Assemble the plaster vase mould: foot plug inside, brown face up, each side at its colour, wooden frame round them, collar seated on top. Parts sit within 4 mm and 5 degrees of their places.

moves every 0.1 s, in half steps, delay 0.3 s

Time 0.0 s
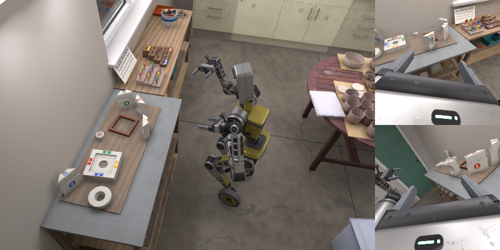C549 R532834657439507421425529560110e601892691 L538824533420536547557525578110e591864468

hold
R500496500 L500496500
R500486500e500486500 L500486500e500486500
R500472500e500472500 L500472500e502472501
R500460500e499460502 L500460500e500460500
R500450500e497454503 L500450500e494450498
R500454500e497456501 L500454500e496454498
R500460500e500460500 L500462500e500462500
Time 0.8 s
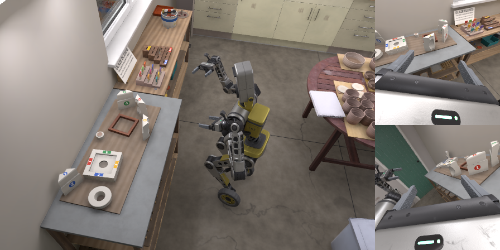C549 R532829657439507421425529560110e601889691 L538819533420537547557525578110e591860467

R500460500e500460500 L500460500e500460500
R500458500e500460500 L500458500e500458500
R500462500e500460500 L500460500e500460500
R500464500e503462499 L500462500e502464501
R500460500e500460500 L500460500e500460500
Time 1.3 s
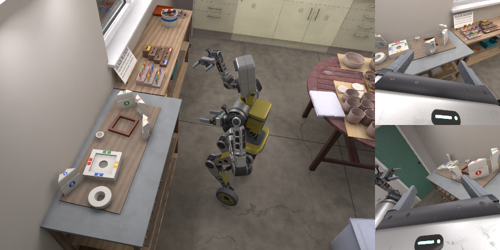C549 R532817657439507421425528560110e600877692 L538807533420537547557525578110e590847467

R500462500e500462500 L500462500e500462500
R500462500e500462500 L500464500e500462500
R500464500e501464498 L500464500e502464501
R500472500e506468496 L500472500e506472502
R500486500e506482496 L500486500e506486502
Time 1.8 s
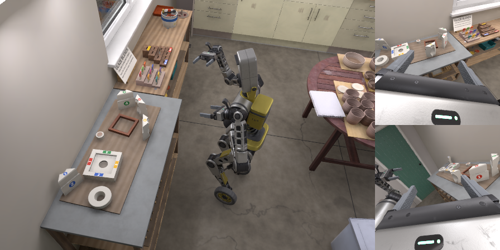C549 R532806657439507421425529560110e600866692 L538796533420537547557525578110e590836467

hold
hold
hold
hold
hold
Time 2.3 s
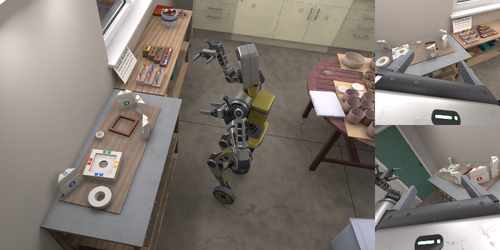C549 R532801657439507421425528560110e601859691 L538791533420537547557525578110e591831468

B500500502
B500500507
B500500513
B499500520
B499500527
B499500534
B500500540
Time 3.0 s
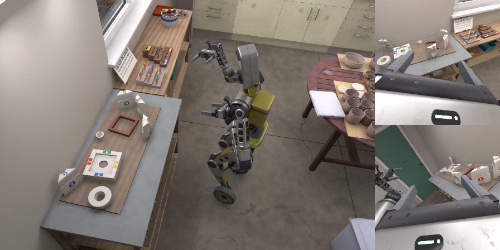C549 R531801655441507420424529558110e599859691 L539791531419537545555525579110e594831467

B499500545
R499500497 L501500498 B499500550
B499500556
B499500561
B499500565
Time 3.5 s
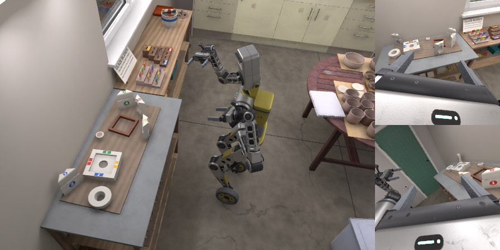C549 R522801642453507412417529547110e585859687 L548791520413537534544525586110e610831464

B498500569
B498500573
B498500576
B499500578
B499500580
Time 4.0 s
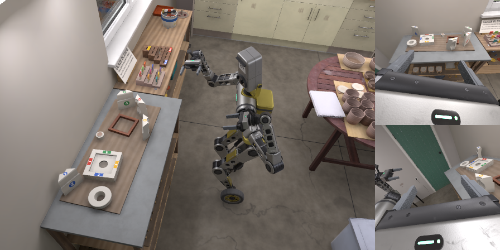C549 R512801616475507403408529526110e562859675 L566791504408537512522525594110e640831465

B498499581
L502500501 B498499582
B498500583
B499500583
B499500581
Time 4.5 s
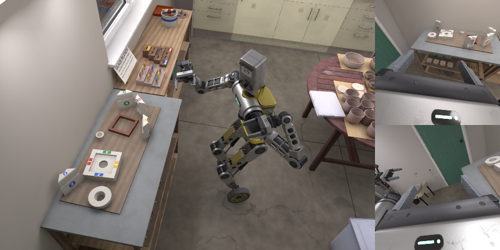C549 R508801582505507400404529497110e538859653 L593791491408537484493525596110e676831476

B498500580
B498500578
B498500576
B499500573
B499500569
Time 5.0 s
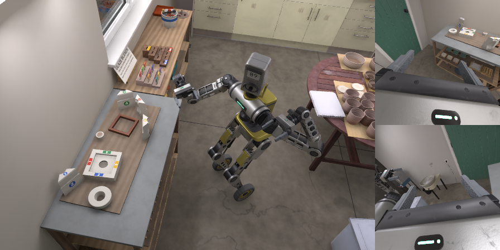C549 R515801547536507407410529467110e521859623 L624791487418537456463525589110e707831499

B499500565
B499500561
B499500556
L498500499 B499500551
B499500545
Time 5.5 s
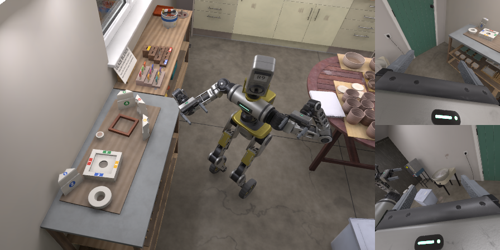C549 R530801519560507421423529443110e515859594 L652791492433536435440525576110e728831526

B499500540
B499500534
R497500501 B499500527
B499500520
L498500499 B500500514
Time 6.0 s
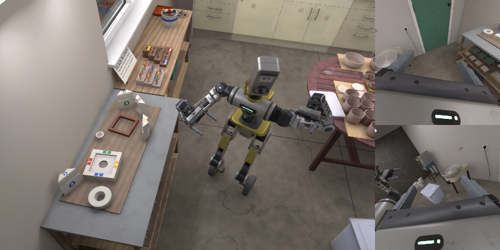C549 R545801503574507434435529430110e516859574 L669791499447536423427525563110e738831547

R499500502 B500500507
B502500502
B507500498
B515500497
B523500495
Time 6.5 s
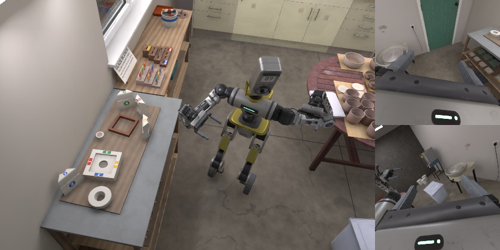C549 R551801498579507439440529425110e517859567 L675791503453536420422525558110e740831556

B531500494
R499500497 B537500493
L499500497 B544499491
B550499490
B555499489
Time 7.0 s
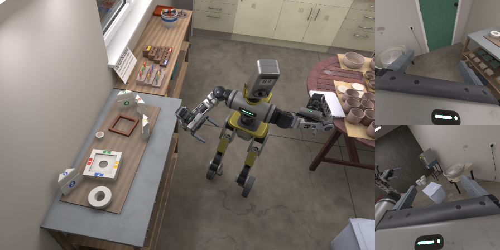C549 R545801491578507438439528426110e512859560 L669791494451536421423525559110e735831545

B559500488
B562500487
B566499487
B568499486
B569499486
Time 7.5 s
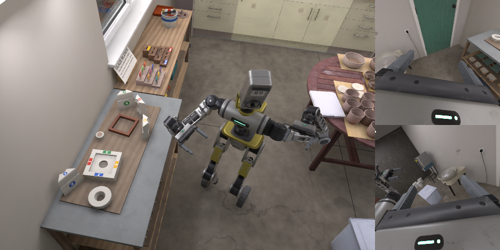C549 R527801469575507435436528429110e497859539 L651791467448536423425525562110e720831516

B569499486
B569499486
B568499486
B566499487
B562499487
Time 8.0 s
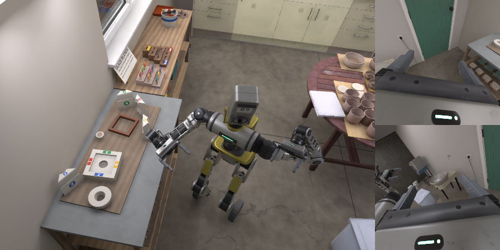C549 R502801441572507431432528432110e476859513 L626791433444536425429525566110e697831478

B558499488
B554500489
B548500490
B542500491
B536499493
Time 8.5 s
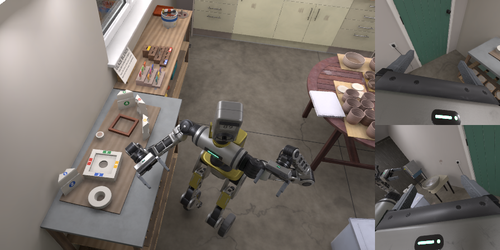C549 R477801417568507427429529436110e455859490 L601791402440537428432525569110e674831444

B529500494
B521500496
B514500497
hold
hold
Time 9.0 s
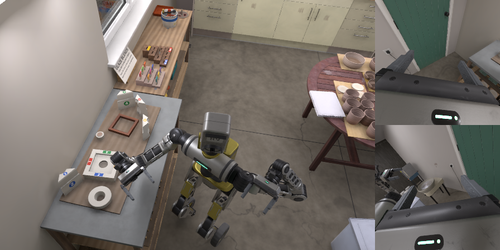C549 R461801402566507425427529438110e441859476 L584791383438537430435525571110e658831422

hold
hold
hold
hold
hold
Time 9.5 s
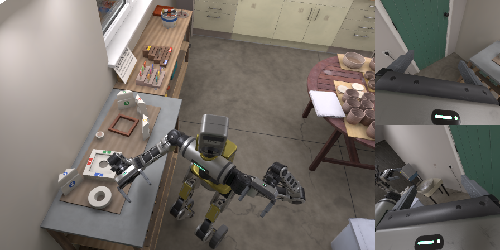C549 R459801400566507425426528438110e439859474 L582791381438536431435525572110e656831419

R494504510500500500470
R484510523
R470520541502504501500
R459528556501510503500
R449532565503520503500
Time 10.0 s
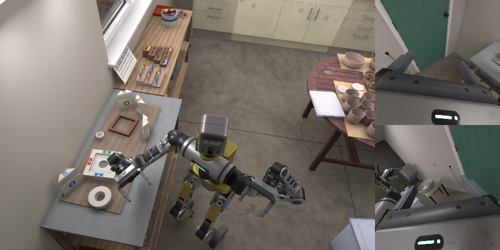C549 R458801401565507425426528439092e439860474 L581791380438537431435525572110e656831419

R443534567506528507500e505524576
R447534560508532508500
R450532553508536506500
R451528549508536506500
R453528550508534506500
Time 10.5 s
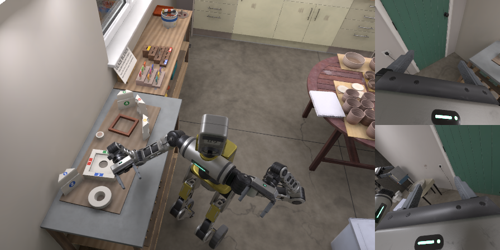C549 R445810418551512415416527454080e439865491 L581791380438537431435525572110e656831419

R452530552508534506500
R452530552509536504500e525518543
R452528552509536504500
R450530551509534504500
R452530553510534502500
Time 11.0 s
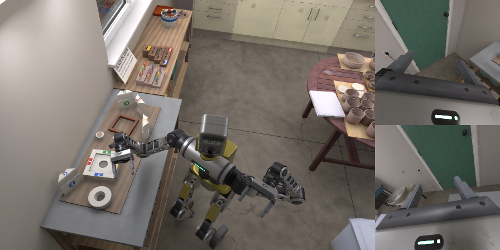C549 R431818432518521404404525487080e444869509 L581791380438537431435525572110e656831419

R451530555510536502500
R453530556510536502500
R453530554509536499500
R453530554509536499500
R454532557511534500500
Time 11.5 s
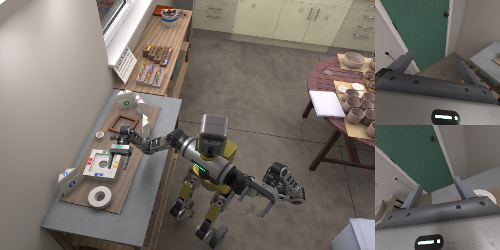C549 R418826447484529406405522523080e452874519 L581791380438537431435525572110e656831419

R455532559511534500500
R455532559510536498500
R455532559510536498500e524510506
R458532558510536498500
R458532558508536497500
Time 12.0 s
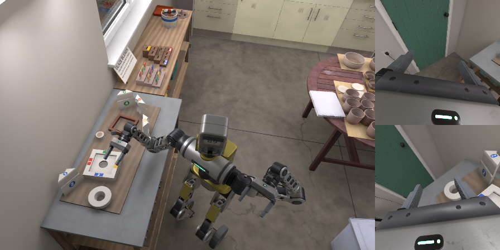C549 R405835464455538419419519555080e460877525 L581791380438537431435525572110e656831419

R459532561509536495500
R460532564509536495500
R463534562509536495500
R463534562509536495500
R463534562507536494500
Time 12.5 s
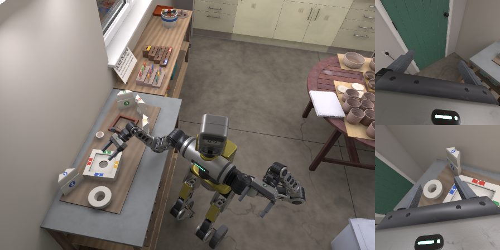C549 R394844481432546443443516581080e466879527 L581791380438537431435525572110e656831419

R465534563507536494500
R467534564508536492500
R468534565506536492500
R469534563506536492500
R471534564506536492500
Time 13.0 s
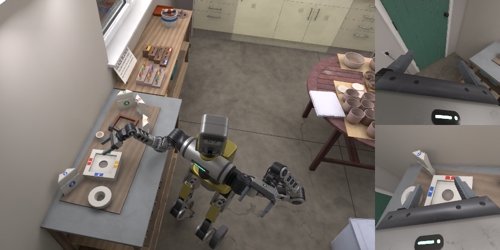C549 R384853498420553472474512596080e470880529 L581791380438537431435525572110e656831419

R471534564505536493500
R473536565505534493500e496490516
R475536565504534491500e494478534
R475534563502536490500e492458560
R476534562501536492500e491440574
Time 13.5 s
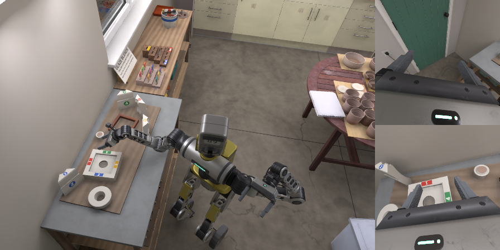C549 R375863516420560502509508599080e470880529 L581791380438537431435525572110e656831419

R477536564502536490500e485438565
R479538565502536490500e479444545
R478542569499534491500e477454529
R475546574499532491500e477462519
R476546572500526494500e480464517
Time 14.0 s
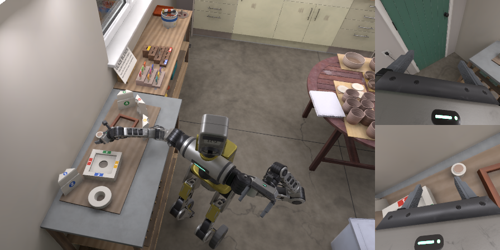C549 R369873535432567530543503590080e467868544 L581791380438536431435525572110e656831419

R477542564500516496500e487462521
R482532549499508497500e492464518
R488522528e496472516
R495512511e501486509
hold
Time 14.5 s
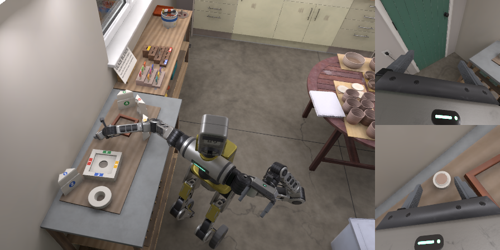C549 R363885554445571544563500578080e461856550 L581791380438536431435525572110e656831419

hold
R500500500
hold
R498508504
R494518508e496488505
R488530512e491478507
R484536513e486478503
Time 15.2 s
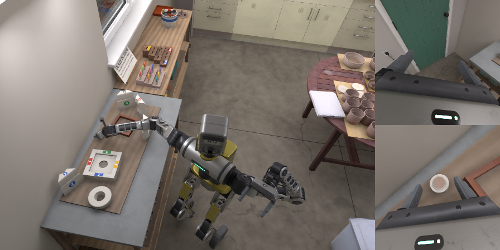C549 R362887556445571545563500578080e461853552 L581791380438537431435525572110e656831419

R487532510e487482501
R492522508e491486501
R496510505
hold
hold
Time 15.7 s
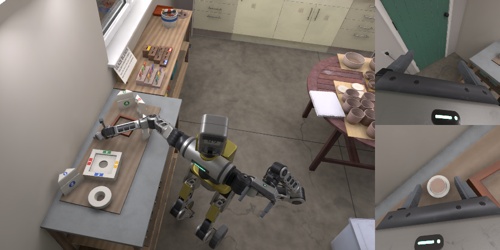C549 R359895559445571545563500577080e458848553 L581791380438537431435525572110e656831419

R499500497500500500460
R501500498500500500460
R500500500502500501460
R500500500502500501490
R500498500500500500490
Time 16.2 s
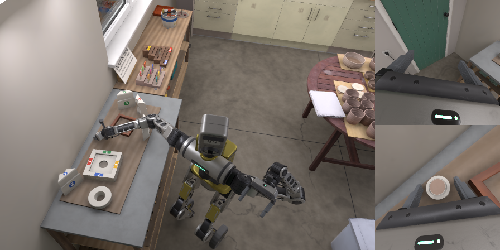C549 R358897560445571545563500578062e457847553 L581791380438537431435525572110e656831419

R502488496498500499490
R502472490500498500500
R507456473500490500500
R515448454500482500500
R517448444500472500500
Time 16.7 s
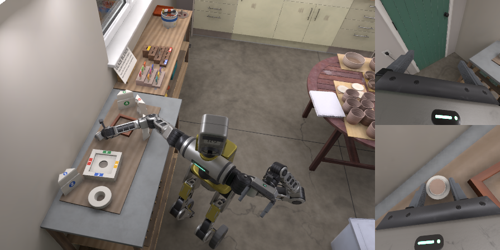C549 R358896559445571545563500577054e458847553 L581791380438537431435525572110e656831419

R517454438500466500500
R517458433500464500500
R518462432500462500500
R519466428500462500500
R520474426500464500500
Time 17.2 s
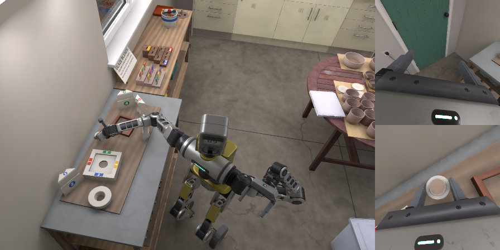C549 R362883547437571533546500589054e463846557 L581791380438537431435525572110e656831419

R521480424500464500500e509514499
R523486421500464500500
R524492421500464500500
R524498421500462500500
R526504422498462499500
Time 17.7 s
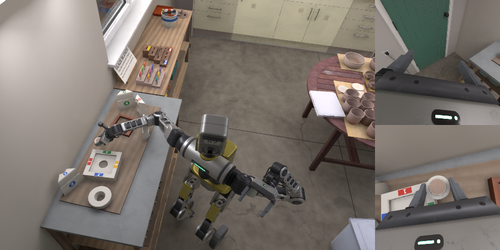C549 R367874527430571509512499599054e467847558 L581791380438537431435525572110e656831419

R526510422498464499500
R525518426500468500500e496494500
R523524436500474500500e494492500
R515528459500484500500
R509526480
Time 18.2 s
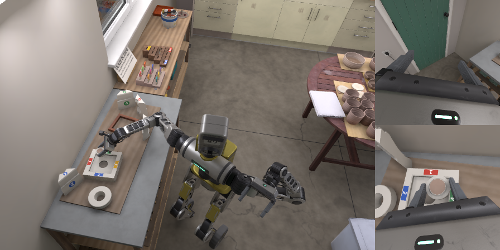C549 R374874505431571484477500597054e467848558 L581791380438537431435525572110e656831419

R503514493
hold
hold
hold
R500500500
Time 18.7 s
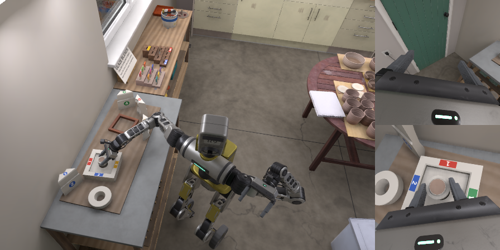C549 R377881495434571475465500594054e466848558 L581791380438537431435525572110e656831419

R500506500
R500514500
R499520502
R499520502
R501518503
R502518501
R500518500
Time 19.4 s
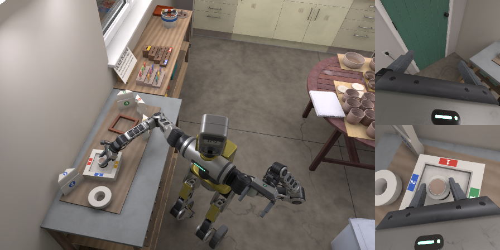C549 R377884495434571475465500594054e466848558 L581791380438537431435525572110e656831419

R500518500
R500514500
R500506500
hold
hold
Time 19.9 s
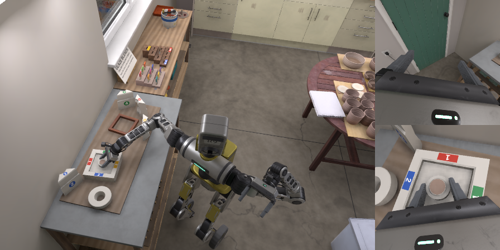C549 R377889495434571475465500594054e467850557 L581791380438537431435525572110e656831419

R502502501500500500515
hold
hold
hold
R502496501
